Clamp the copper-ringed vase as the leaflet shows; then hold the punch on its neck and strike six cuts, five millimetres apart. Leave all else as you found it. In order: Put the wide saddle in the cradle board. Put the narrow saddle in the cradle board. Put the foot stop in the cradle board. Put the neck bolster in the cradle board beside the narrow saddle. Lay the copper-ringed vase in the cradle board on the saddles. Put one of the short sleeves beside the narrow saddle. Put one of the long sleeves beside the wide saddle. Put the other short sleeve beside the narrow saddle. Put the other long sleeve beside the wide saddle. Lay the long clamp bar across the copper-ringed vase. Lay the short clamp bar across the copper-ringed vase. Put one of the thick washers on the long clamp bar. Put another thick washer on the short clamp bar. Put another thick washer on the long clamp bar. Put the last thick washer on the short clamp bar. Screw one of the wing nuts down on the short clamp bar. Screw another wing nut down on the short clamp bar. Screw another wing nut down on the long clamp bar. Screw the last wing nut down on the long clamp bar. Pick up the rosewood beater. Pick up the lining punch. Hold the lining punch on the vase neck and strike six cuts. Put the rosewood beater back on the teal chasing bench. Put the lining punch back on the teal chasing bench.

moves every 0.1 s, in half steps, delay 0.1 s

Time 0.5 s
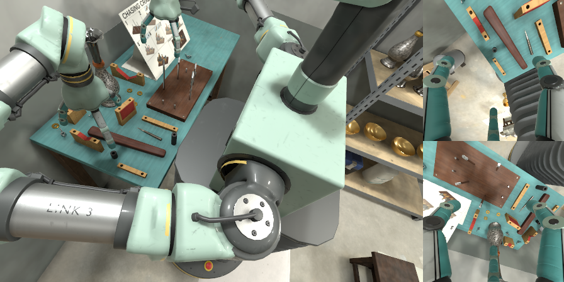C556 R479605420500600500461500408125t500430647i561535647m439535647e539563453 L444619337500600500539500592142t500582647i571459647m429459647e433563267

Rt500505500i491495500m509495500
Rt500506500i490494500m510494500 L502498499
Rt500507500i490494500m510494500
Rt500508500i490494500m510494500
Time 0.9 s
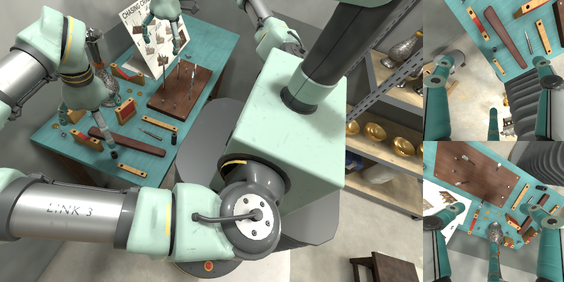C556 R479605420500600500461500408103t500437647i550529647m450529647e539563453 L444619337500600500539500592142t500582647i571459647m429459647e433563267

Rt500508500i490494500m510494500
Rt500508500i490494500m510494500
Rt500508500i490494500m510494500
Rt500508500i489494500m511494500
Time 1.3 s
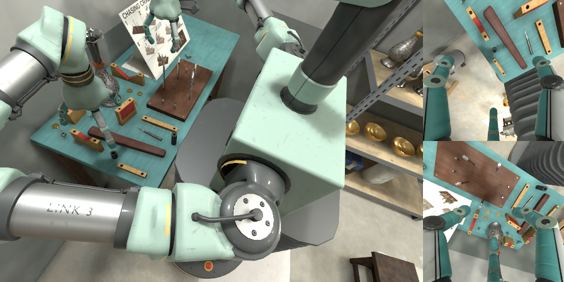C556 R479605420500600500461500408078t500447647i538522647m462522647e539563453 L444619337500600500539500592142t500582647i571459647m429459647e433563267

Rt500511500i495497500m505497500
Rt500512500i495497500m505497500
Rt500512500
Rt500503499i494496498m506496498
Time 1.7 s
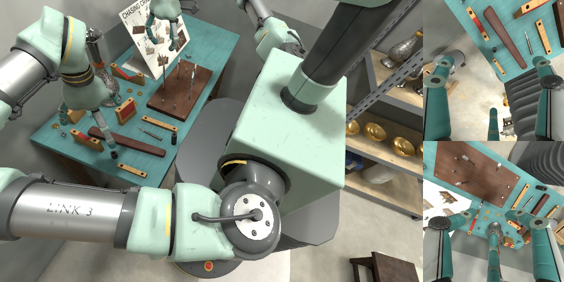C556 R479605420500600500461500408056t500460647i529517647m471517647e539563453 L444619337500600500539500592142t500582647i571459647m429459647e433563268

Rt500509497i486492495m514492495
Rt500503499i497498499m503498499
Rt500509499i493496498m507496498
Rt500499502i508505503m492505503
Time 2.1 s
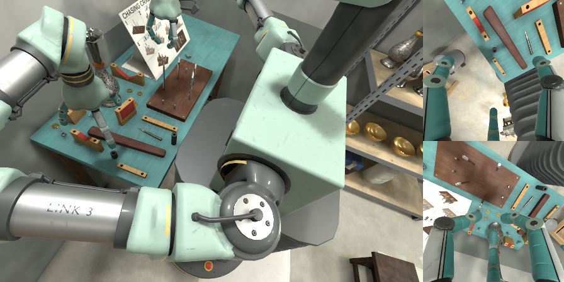C556 R479605420500600500461500408034t500469645i519511644m481511644e539563453 L444619337500600500539500592142t500582647i571459647m429459647e433563268

hold
Rt500497501
hold
hold
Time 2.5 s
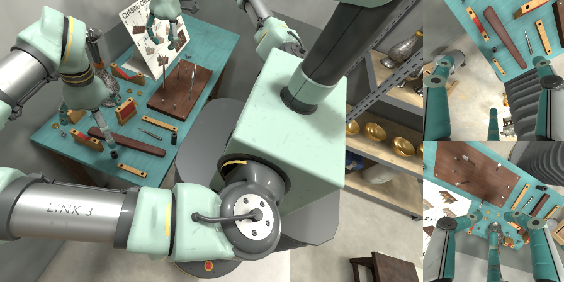C556 R479605420500600500461500408045t500469647i526515647m474515647e539563453 L444619337500600500539500592142t500582647i571459647m429459647e433563268

hold
hold
hold
R504494495
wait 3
R501498496
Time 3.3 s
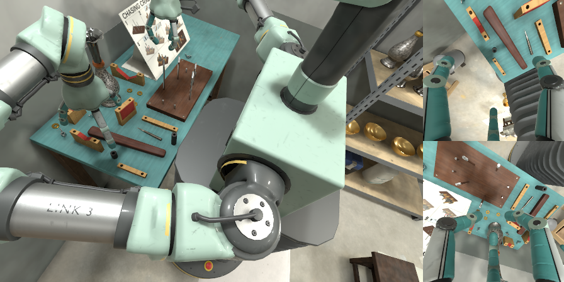C556 R479605420500600500461500408047t500469646i527516647m473516647e539562453 L444619337500600500539500592142t500582647i571459647m429459647e433563267

hold
R499500498 Lt500496500i496502500m504502500
R489512501 Lt500488500i489506500m511506500
R475528508500498500500 Lt500488500i490506500m510506500
R456550517 Lt500490500i491506500m509506500
R439566525502496501500 Lt500494500i491506500m509506500
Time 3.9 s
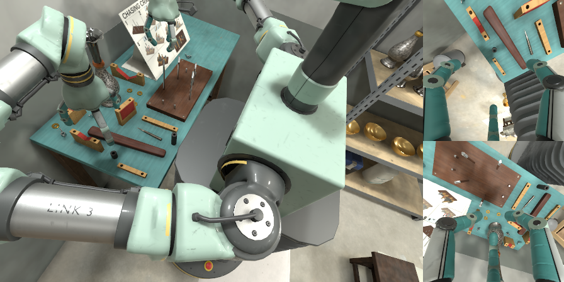C556 R476608420500600500461500408047t500469646i527516647m473516647e538564453 L444619337500600500539500592124t500570647i561465647m439465647e433563267

R428578528502496501500 Lt500495500i490506500m510505500
R423584531 Lt500495500i490505500m510505500
R421588530501496502500 Lt500494500i490505500m510505500
R421588532501496502500 Lt500492500i490505500m510506500
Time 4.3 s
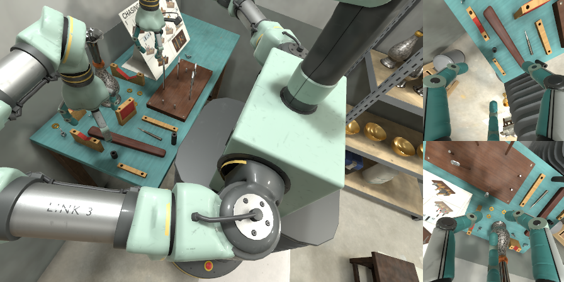C556 R464621426501600500463500407047t500469646i527516647m473516647e531570451 L444619337500600500539500592103t500563647i549472647m451471647e433563268

R421588532501494502500 Lt500492500i490506500m510506500
R421588532 Lt500491500i490506500m510506500
R421590532501496502500 Lt500492500i490506500m510506500
R421588532501496502500 Lt500492500i489506500m511506500
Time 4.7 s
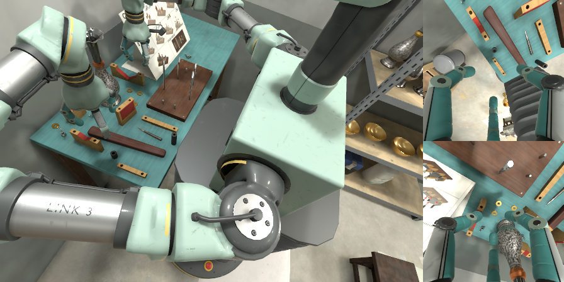C556 R450637432500600500466500406047t500469646i527516647m473516647e521577446 L444619337500600500539500592078t500553647i538478647m462478647e433563267

R426584536501494502500 Lt500490500i495503500m505503500
R432576537501492502500 Lt500488500i495503500m505503500
R448560538502492501500 Lt500488500
R462542531 Lt500497499i494504498m506504498
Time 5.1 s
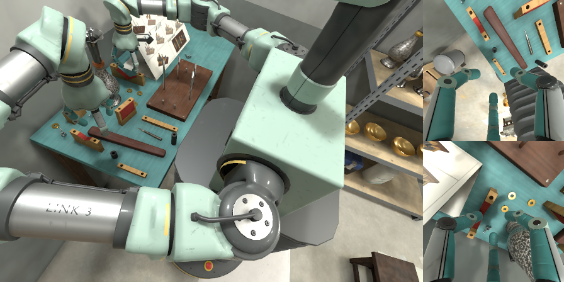C556 R438651438500600500469500405047t500469646i527516647m473516647e510585438 L444619337500600500539500592057t500540647i530483647m470483647e433563267

R480522519502496501500 Lt500491497i486508495m514508495
R494508509 Lt500497500i501500500m499500500
hold
hold
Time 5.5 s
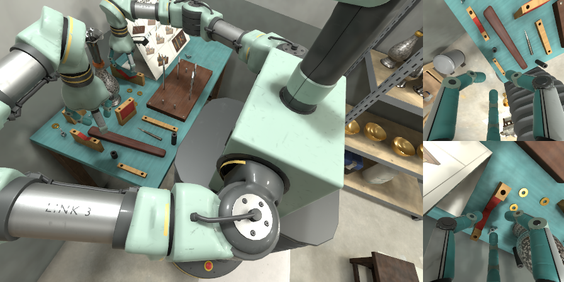C556 R434656442501600500471500404047t500469646i527516647m473516647e504588432 L444619337500600500539500592042t500533646i523487645m477487645e433563267

hold
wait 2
L503496497
hold
hold
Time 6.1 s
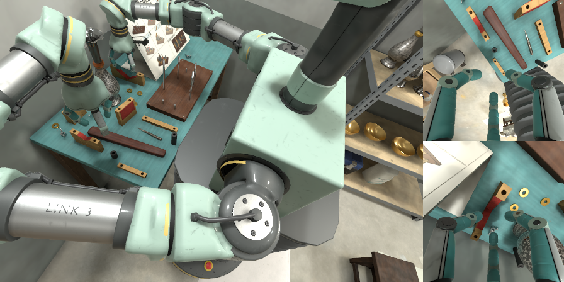C556 R434656442500600501472501404047t500469646i527516647m473516647e504588432 L444619337500600500539500592050t500533647i529484647m472484647e433563267

L503496497
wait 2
R502516499
R502538501498500501500
R501560502
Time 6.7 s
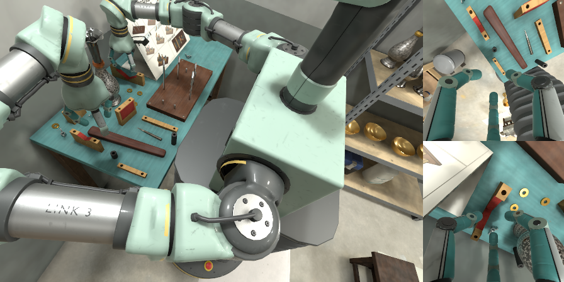C556 R434656442500600501471501404047t500469646i527516647m473516647e504588432 L444618336500600500539500592050t500533647i529484647m472484647e433563267

R501566502
R502564499
R503556497
R503544497
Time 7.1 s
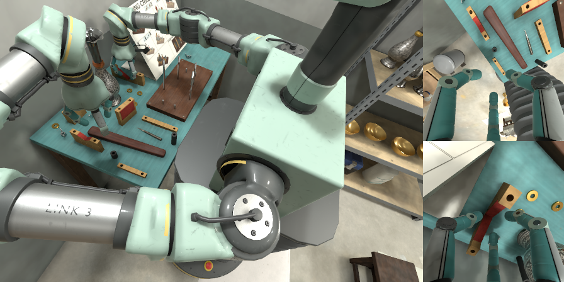C556 R434667443500600499471499404047t500469646i527516647m473516647e502595429 L444618337500600500539500592050t500533647i529484647m472484647e433563267

R503532497
R503518497
hold
hold
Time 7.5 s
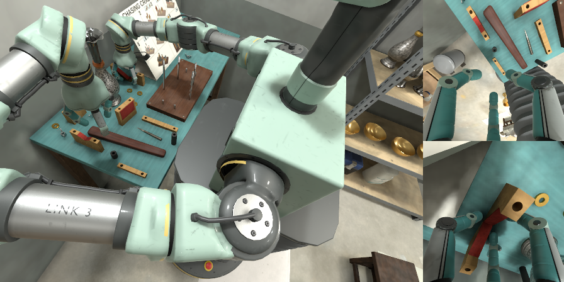C556 R434674443500600499471499404047t500469646i527516647m473516647e501598426 L444618336500600500539500592050t500533647i529484647m472484647e433563267

hold
Rt500504500i496497500m504497500
Rt500512500i489494500m511494500
Ri489494500m511494500
Rt500512500i489494499m511494499
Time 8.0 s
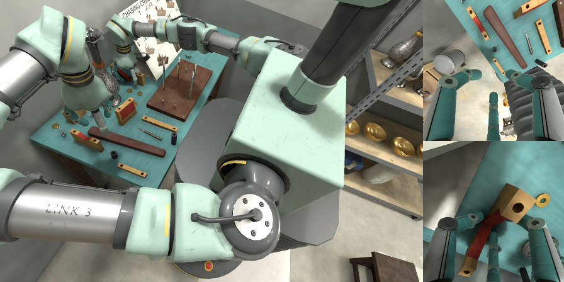C556 R433675442500600499471499404038t500473647i524514647m476514647e501599426 L444618336500600500539500592050t500533647i529484647m472484647e433563267

Rt500503498i494496496m506496496
R505496497t500512493i485490490m514490490
Rt500520487i478485483m522485483
Rt500522488i482486487m518486487
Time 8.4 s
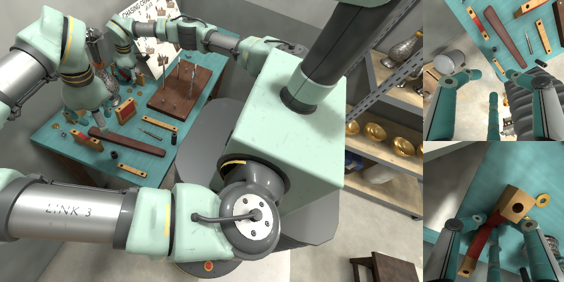C556 R434675443500600499471499404021t500478647i513510644m487510644e501599426 L444618336500600500539500592050t500533647i529484647m472484647e433563267

Rt500525487i488485491m513485491
Rt500525487i492485493m509484492
Rt500524487i492484492
hold
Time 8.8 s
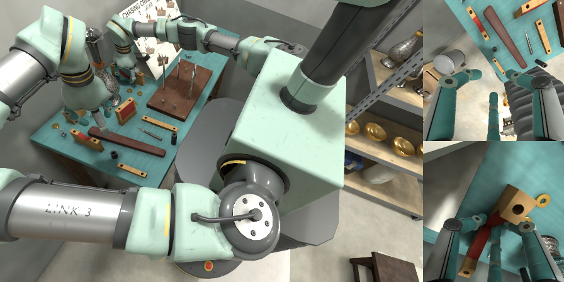C556 R434675443500600499471499404013t500479646i506509642m494509642e501599426 L444618336500600500539500592050t500533647i529484647m472484647e433563267

Rt500523488i493483492m508483491
hold
R505494497t500524487i494482492m506482492
hold
Ri495482493m505482492
hold
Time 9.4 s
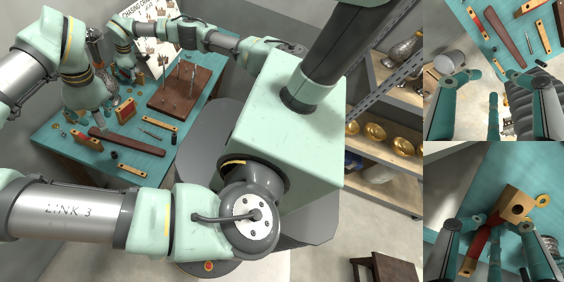C556 R434675443500600499471499404012t500478646i506508642m494508642e501599427 L444618336500600500539500592050t500533647i529484647m472484647e433563267

Rt500525486i497482493m504481492
hold
Ri498482493m503481493
R505484497
R505466497t500526486i499481494m502481494
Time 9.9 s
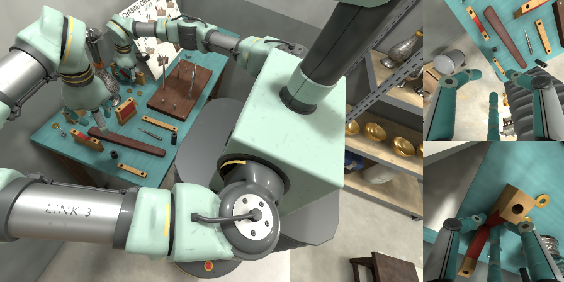C556 R434675443500600499471499404012t500478646i506508642m493508642e501599427 L444618336500600500539500592050t500533647i529484647m472484647e433563267

R510440492
R520420481
R537410462500502500500
R555412444
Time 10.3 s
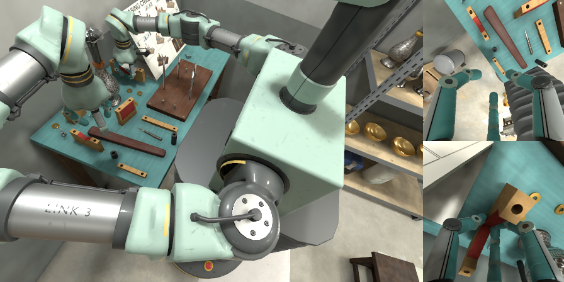C556 R435667442500600500472499404012t500478646i507507642m494507643e504595431 L444618337500600500539500592050t500533647i529484647m472484647e433563267

R568418432502502499500
R574422425t500527485i499482494m501481494
R576422425
R577420430500502500500
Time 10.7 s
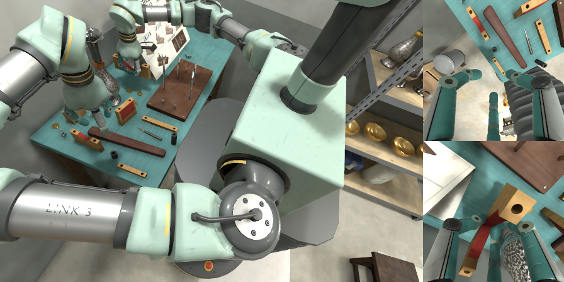C556 R444653432499600501471501404012t500478646i507507643m494507643e515587441 L444618337500600500539500592050t500533647i529484647m472484647e433563267

R582420435
R586418443
R590418452501502498500
R593416463
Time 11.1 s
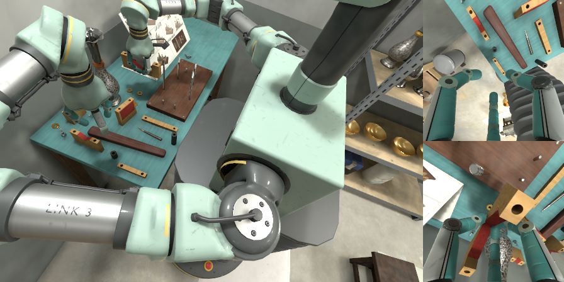C556 R458640421499600502470501405012t500478646i507507643m494507643e524581447 L444618337500600500539500592050t500533647i529484647m472484647e433563267

R595416470501502498500
R598416477
R600420482501502498500t500528484i500482494m500481494
R601424488
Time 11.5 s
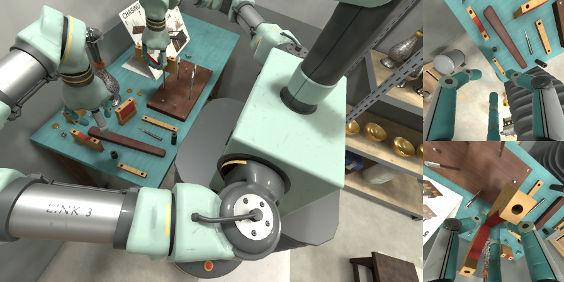C556 R473627416499600502469502405012t500478646i507507643m494507643e533574452 L444618337500600500539500592050t500533647i529484647m472484647e433563267

R592450506501502498500
R572492532
R548530544
R527548538500502500500
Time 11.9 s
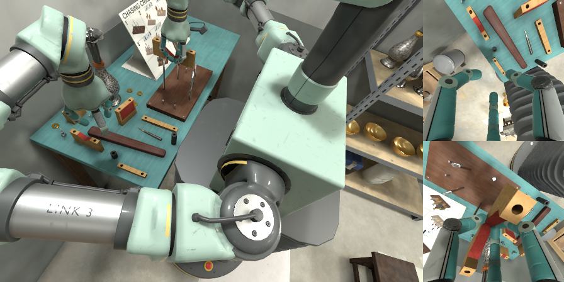C556 R489618417499600503468502405012t500478646i507507643m494507643e546570455 L444618336500600500539500592050t500533647i529484647m472484647e433563267

R513542520
R504524507
hold
hold
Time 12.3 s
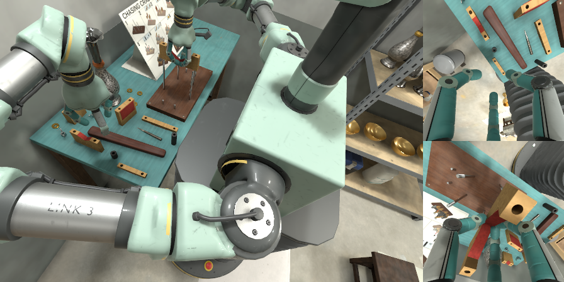C556 R492626422499600503467502406012t500478646i507507643m494507643e552574457 L444618337500600500539500592050t500533647i529484647m472484647e433563267

hold
hold
hold
hold
R499498496
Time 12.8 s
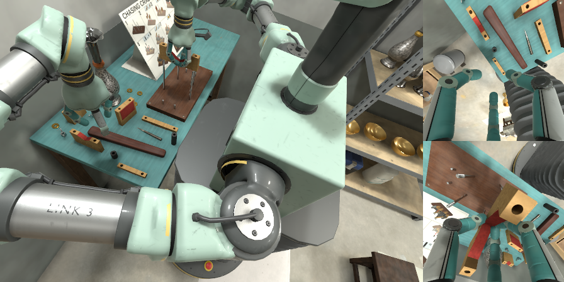C556 R492626422499600503467502406012t500478646i507507643m494507643e552574457 L444618337500600500539500592050t500533647i529484647m472484647e433563267

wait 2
R501496498
R501496498
hold
R501498498
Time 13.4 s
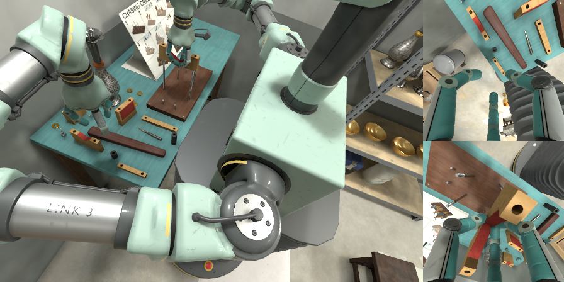C556 R492626422499600503467502406012t500478646i507507643m494507643e552574457 L444618337500600500539500592050t500533647i529484647m472484647e433563267

R501504498499502502500
R500512500497504503500
R500516500
R501516498
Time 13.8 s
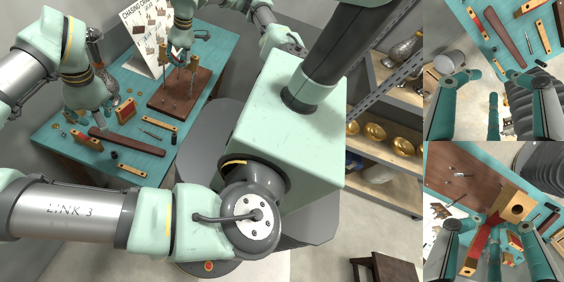C556 R491628422498600502466501406012t500478646i507507643m494507643e552575457 L444618337500600500539500592050t500533647i529484647m472484647e433563267

R501518498
R501518496
R503514497
hold
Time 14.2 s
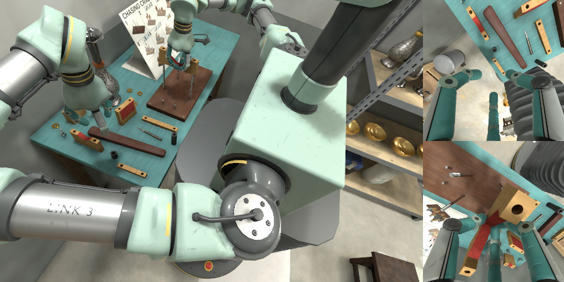C556 R491631422498600501465500406012t500478646i507507643m494507643e553577457 L444618337500600500539500592050t500533647i529484647m472484647e433563267

hold
hold
hold
R501516498
R501536498
